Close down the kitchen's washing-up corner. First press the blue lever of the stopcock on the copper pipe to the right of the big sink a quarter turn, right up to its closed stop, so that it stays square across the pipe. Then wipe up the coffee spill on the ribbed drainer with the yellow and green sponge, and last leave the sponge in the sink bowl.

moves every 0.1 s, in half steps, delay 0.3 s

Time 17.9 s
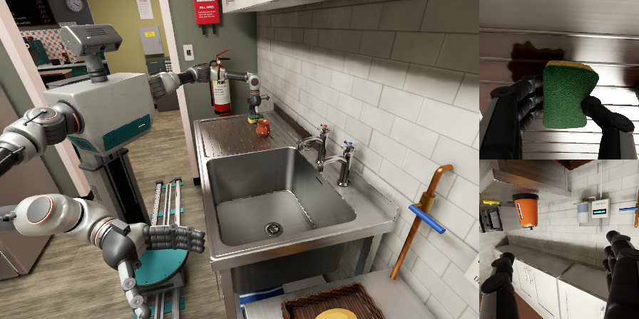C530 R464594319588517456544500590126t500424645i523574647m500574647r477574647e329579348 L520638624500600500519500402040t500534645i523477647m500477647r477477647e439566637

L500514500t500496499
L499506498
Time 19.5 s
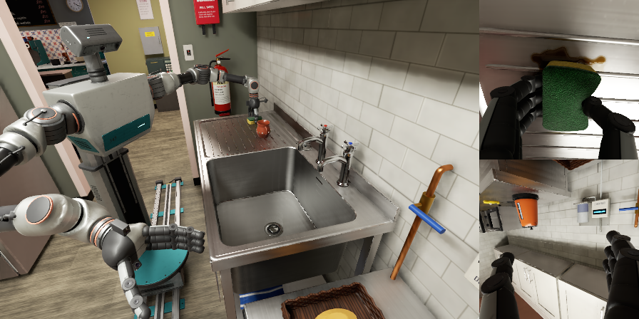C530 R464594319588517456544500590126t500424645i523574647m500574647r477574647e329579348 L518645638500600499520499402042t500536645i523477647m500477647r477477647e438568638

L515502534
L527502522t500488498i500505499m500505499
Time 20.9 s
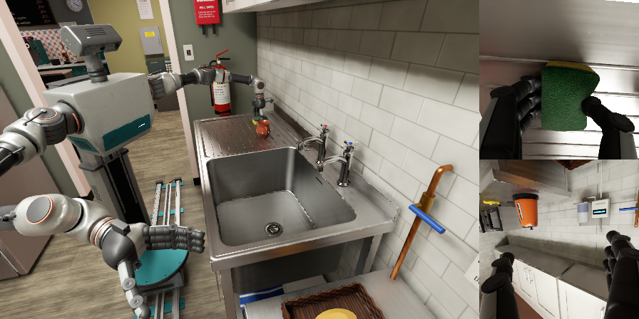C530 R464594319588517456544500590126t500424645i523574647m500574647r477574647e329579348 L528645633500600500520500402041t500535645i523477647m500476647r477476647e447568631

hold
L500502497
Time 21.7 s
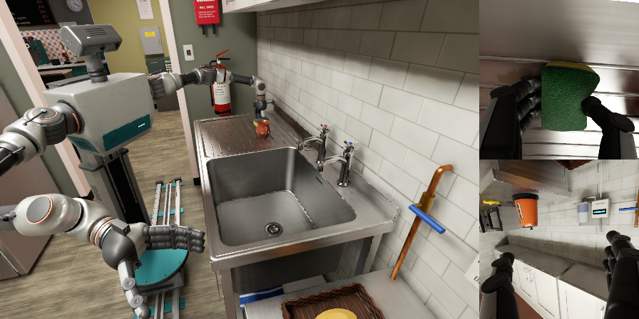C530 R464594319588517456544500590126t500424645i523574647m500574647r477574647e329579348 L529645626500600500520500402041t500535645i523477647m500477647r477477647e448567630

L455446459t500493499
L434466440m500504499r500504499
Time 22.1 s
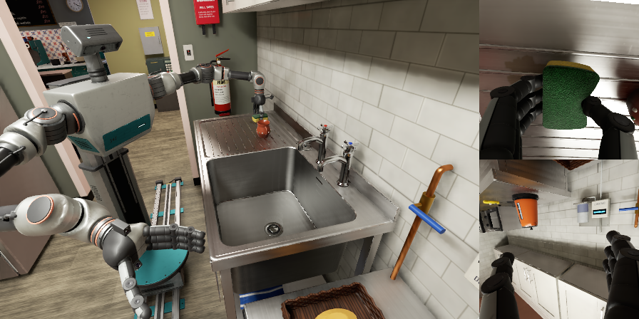C530 R464594319588517456544500590126t500424645i523574647m500574647r477574647e329579348 L525635623500600500520500402041t500535645i523477647m500477647r477477647e445565633

L422492424
L422494424
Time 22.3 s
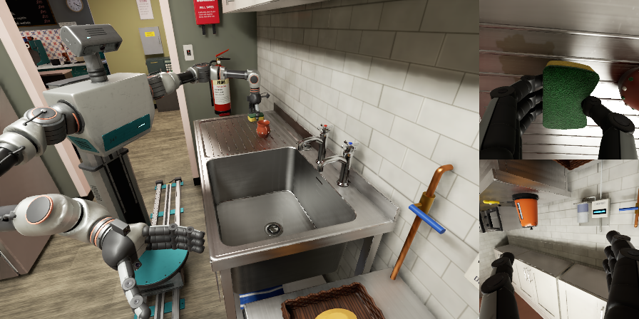C530 R464594319588517456544500590126t500424645i523574647m500574647r477574647e329579348 L517632615501600500520500402041t500535645i523477647m500477647r477477647e439565637

L428494419
L438494412
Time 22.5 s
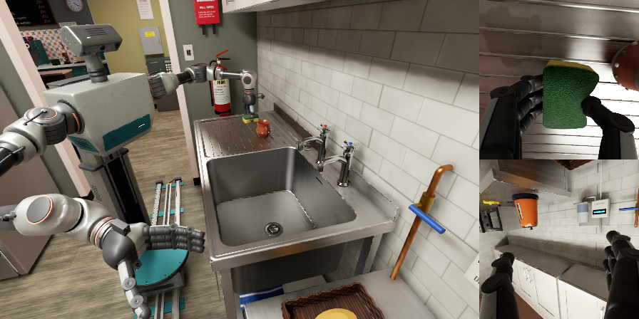C530 R464594319588517456544500590126t500424645i523574647m500574647r477574647e329579348 L507630605501600501520500402041t500535645i523477647m500477647r477477647e432567641

L451498403
L464500396
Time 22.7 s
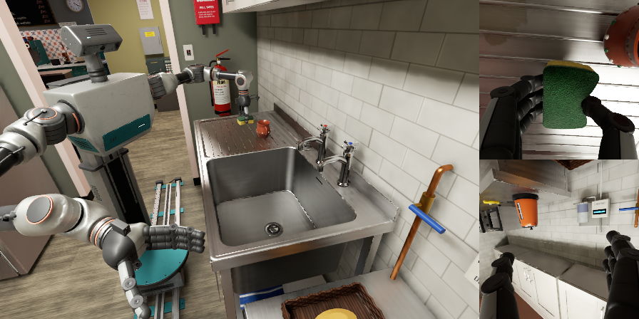C530 R464594319588517456544500590126t500424645i523574647m500574647r477574647e329579348 L499629596501600501520500402041t500535645i523477647m500477647r477477647e429567642

L478500392
Re502500499 L493502391e571476454
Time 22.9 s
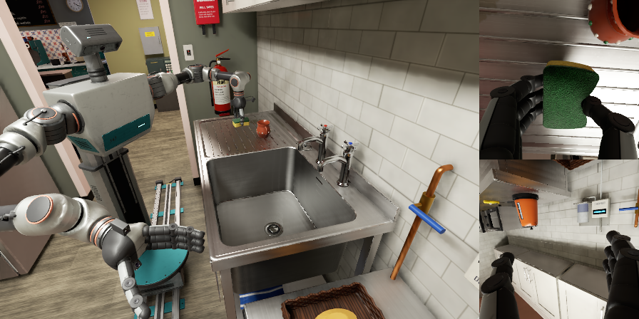C530 R464594319588517456544500590126t500424645i523574647m500574647r477574647e329579348 L493629586501600501520500402041t500535645i523477647m500477647r477477647e431567642

L501504392
L508500394
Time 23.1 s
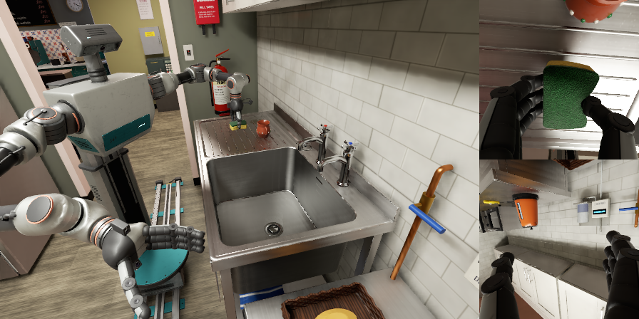C530 R464594319588517456544500590126t500424645i523574647m500574647r477574647e329579348 L491629577501600501520500402041t500535645i523477647m500477647r477477647e434566640

L507504393
L509504393
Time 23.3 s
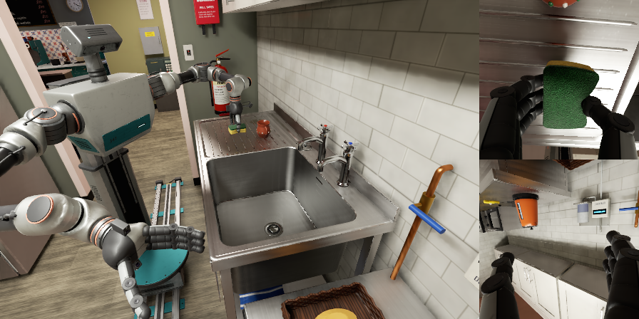C530 R464594319588517456545500590126t500424645i523574647m500574647r477574647e329579348 L490629562501600500520500402041t500535645i523477647m500477647r477477647e446562632

L509502393
L509502393e563482412
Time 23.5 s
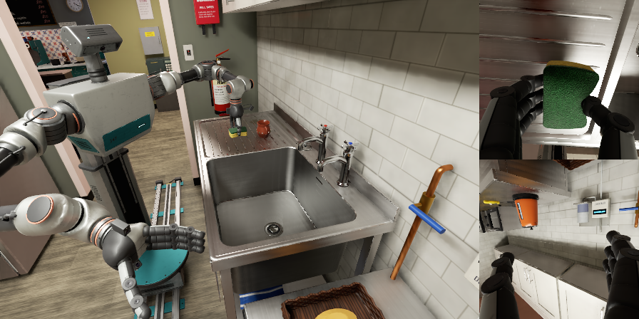C530 R464594319588517456545500590126t500424645i523574647m500574647r477574647e329579348 L491630550500600501520501402041t500535645i523477647m500477647r477477647e455560624

L509504393
L509508393
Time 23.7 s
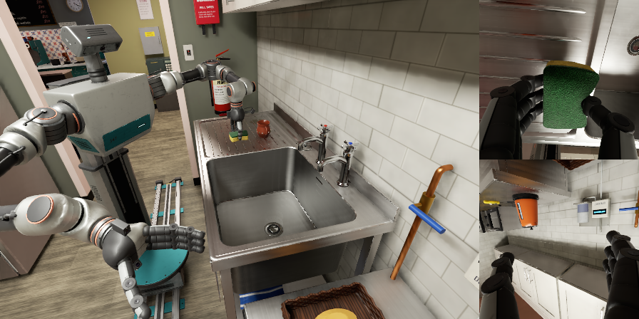C530 R464594319588517456545500590126t500424645i523574647m500574647r477574647e329579348 L492630538500600500520500402041t500535645i523477647m500477647r477477647e463558614

L509518396
L510530400
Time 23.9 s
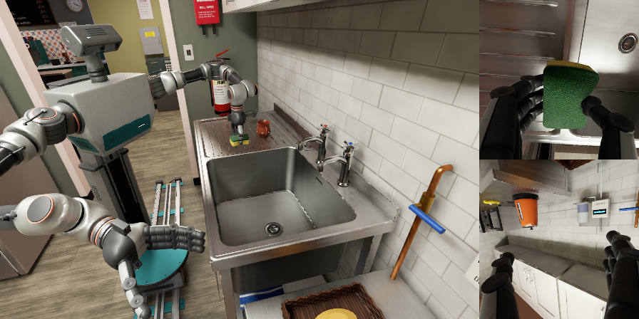C530 R464594319588517456545500590126t500424645i523574647m500574647r477574647e329579348 L493630526500600500520500402041t500535645i523477647m500477647r477477647e469556604

L509544406
L510558413e525520409
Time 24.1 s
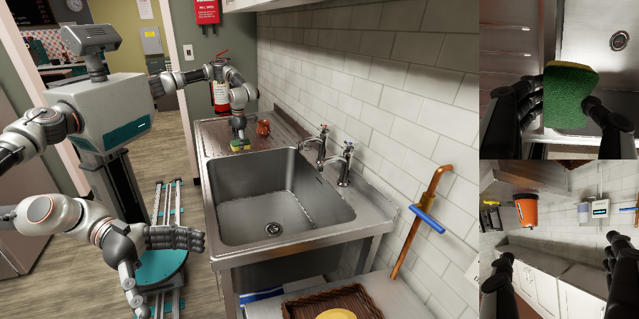C530 R464594319588517456545500590126t500424645i523574647m500574647r477574647e329579348 L494631517500600500520500402041t500535645i523477647m500477647r477477647e472556598

L510570423e518528417
L509582434
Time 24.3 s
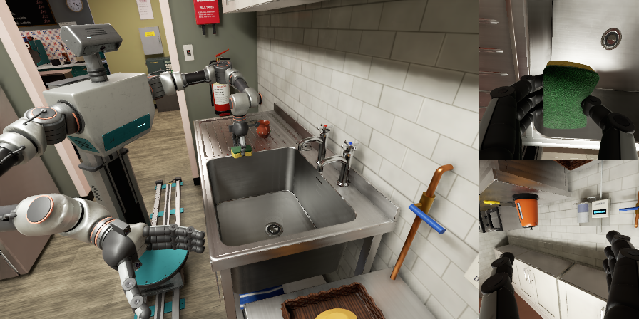C530 R464594319588517456545500590126t500424645i523574647m500574647r477574647e329579348 L495635506500600500520501402041t500535645i523477647m500477647r477477647e476558587

L507592448
L509598460
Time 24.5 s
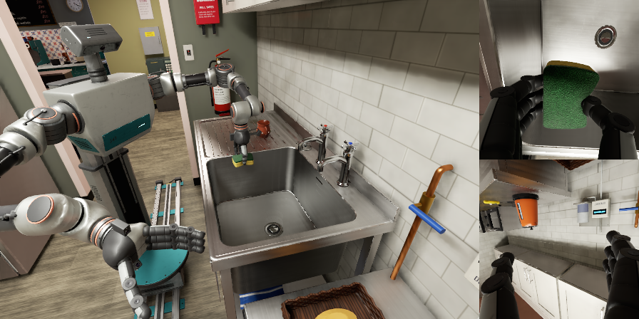C530 R464594319588517456545500590126t500424645i523574647m500574647r477574647e329579348 L496642496500600500520500402041t500535645i523477647m500477647r477477647e479560577

L508602468
L506604472
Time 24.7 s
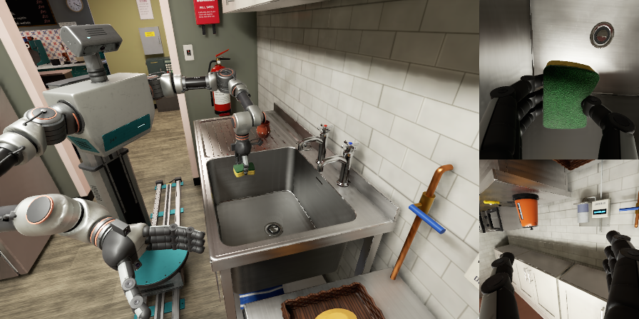C530 R464594319588517456545500590126t500424645i523574647m500574647r477574647e329579348 L497652489499600500520501402041t500535645i523477647m500477647r477477647e481565568

L507604474
L509604475
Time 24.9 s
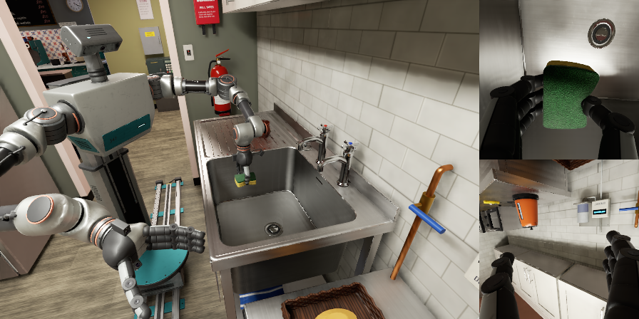C530 R464594319588517456545500590126t500424645i523574647m500574647r477574647e329579348 L498666484499600500520500402041t500535645i523477647m500477647r477477647e481575558

L509606475
L507604477
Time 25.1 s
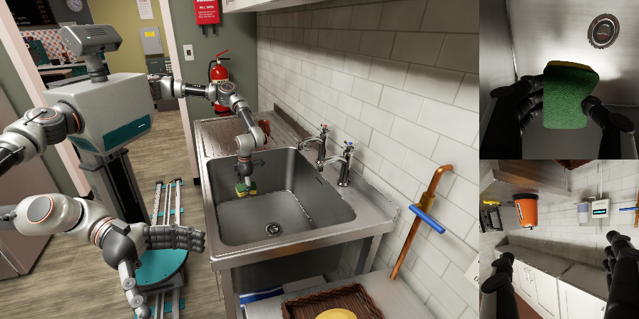C530 R464594319588517456545500590126t500424645i523574647m500574647r477574647e329579348 L498674481499600500520500402041t500535645i523477647m500477647r477477647e480579555

L505598483
L505590493
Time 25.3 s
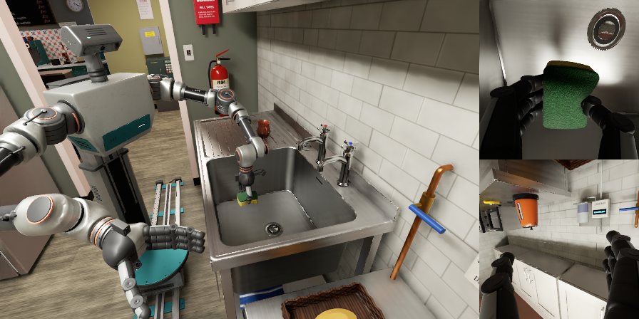C530 R464594319588517456545500590126t500424645i523574647m500574647r477574647e329579348 L499689477499600500520500402041t500535645i523477647m500477647r477477647e477591546

L504572499
L502550503
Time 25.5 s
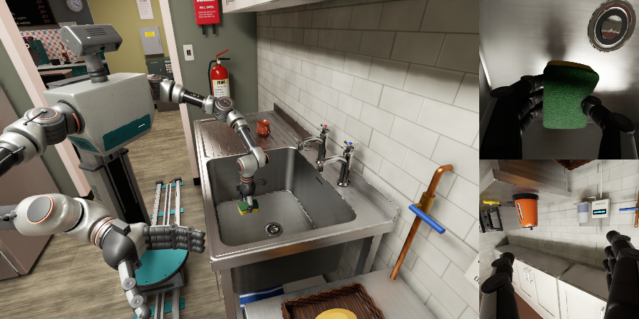C530 R464594319588517456545500590126t500424645i523574647m500574647r477574647e329579348 L499700475499600500520500402041t500535645i523477647m500477647r477477647e473599541

L504536505
L502528503
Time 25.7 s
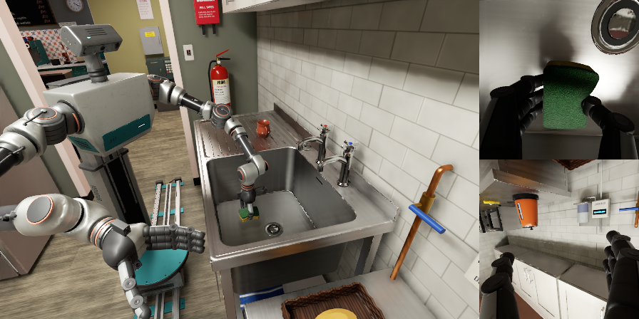C530 R464594319588517456545500590126t500424645i523574647m500574647r477574647e329579348 L499707474499600500520500402041t500535645i523477647m500477647r477477647e472602539

L500518503
hold
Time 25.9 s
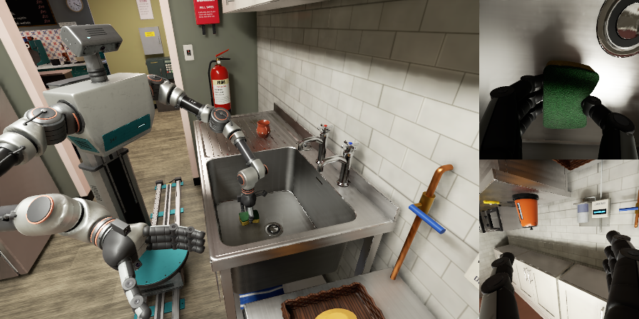C530 R464594319588517456544500590126t500424645i523574647m500574647r477574647e329579348 L500711474499600500520500402041t500535645i523477647m500477647r477477647e469606536

hold
hold
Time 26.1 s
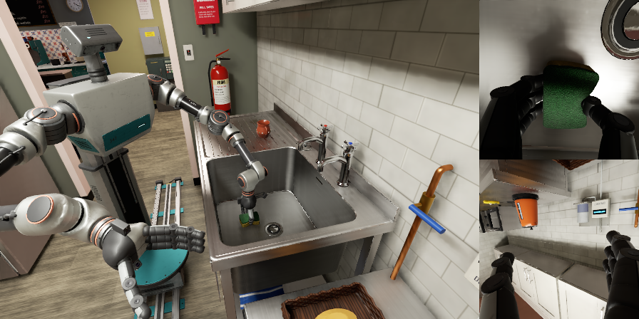C530 R464594319588517456544500590126t500424645i523574647m500574647r477574647e329579348 L500714474500600500520500402041t500535645i523477647m500477647r477477647e467609535

Lt500495499i500501499m500501499r500502499
Lt500501500i500493500m500493500r500493500
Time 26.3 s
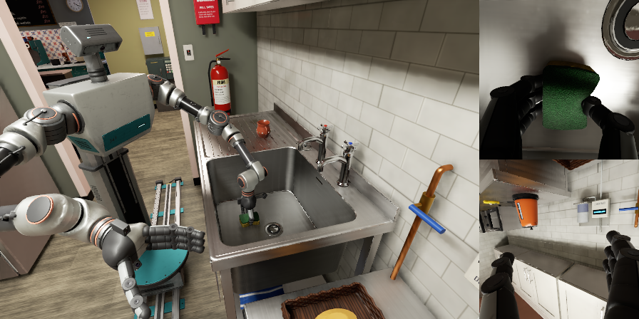C530 R464594319588517456544500590126t500424645i523574647m500574647r477574647e329579348 L500714475500600500520500402041t500535645i523477647m500477647r477477647e467609535

Lt500507500i500484500m500484500r500484500
Lt500508500i500484500m500484500r500483500
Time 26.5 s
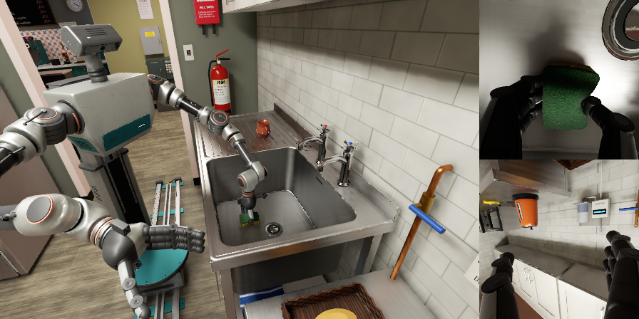C530 R464594319588517456544500590126t500424645i523574647m500574647r477574647e329579348 L500714475500600500520500402041t500535645i523477647m500476647r477477647e467609535

Lt500506499i500486499m500486499r500485499
Lt500505499m500492499r500492499
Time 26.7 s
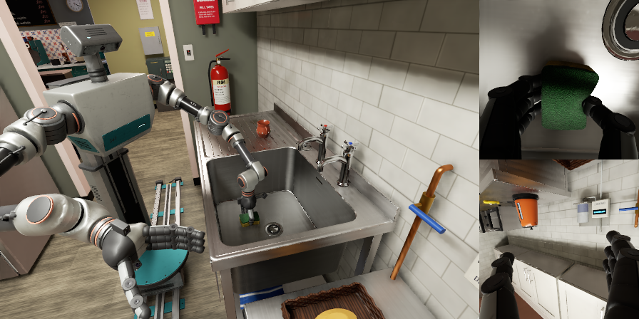C530 R464594319588517456544500590126t500424645i523574647m500574647r477574647e329579348 L500714475500600500520500402052t500538645i523470647m500469647r477470647e467609535

Lt500502500i500497500m500497500r500498500
Lr500499500
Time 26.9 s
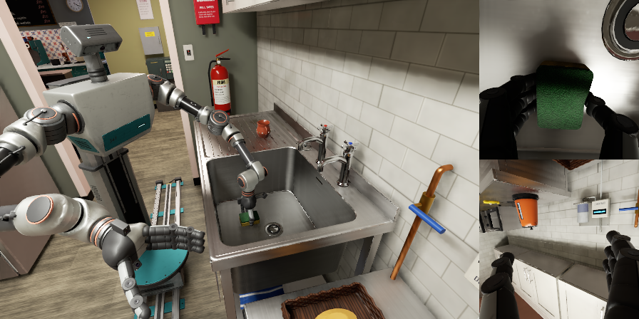C530 R464594319588517456544500590126t500424645i523574647m500574647r477574647e329579348 L500714475500600500520500402065t500543645i523460647m500460647r477460647e467609535

L500490500t500505500i500495500m500495500r500495500
L500474500t500511500i500489500m500489500r500489500
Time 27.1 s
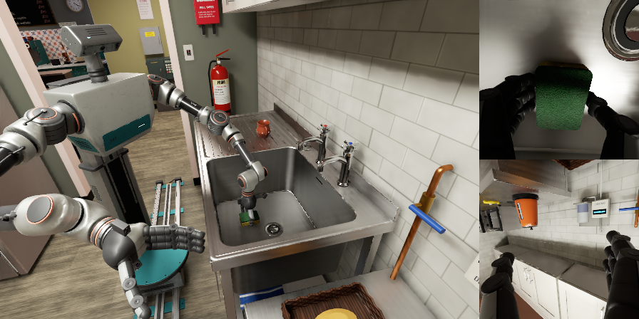C530 R464594319588517456544500590126t500424645i523574647m500574647r477574647e329579348 L500714475500600500520500402070t500545645i523457646m500457647r477457646e467609535

L500456500t500516500i500484500m500484500r500484500
L499442498t500516500i500484500m500484500r500484500
